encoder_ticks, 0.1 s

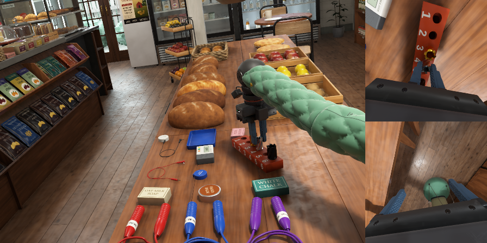R joints 93 24 -82 112 -84 98 -91, 638 68 267, 0 0 -100, 0 -100 0, 110. L joints 64 46 -51 66 66 -99 1, 936 548 66, 0 -1 -100, -20 -98 0, 21. Torso joints 625. Camera 100 1215 560, 84 -42 -35, -49 -86 -16
3109,2320,1120,3323,1092,3161,1011,110,2773,2576,1463,2803,2798,927,2054,21,625

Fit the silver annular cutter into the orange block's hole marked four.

3109,2320,1120,3323,1092,3161,1011,110,2771,2576,1463,2803,2798,928,2054,46,625
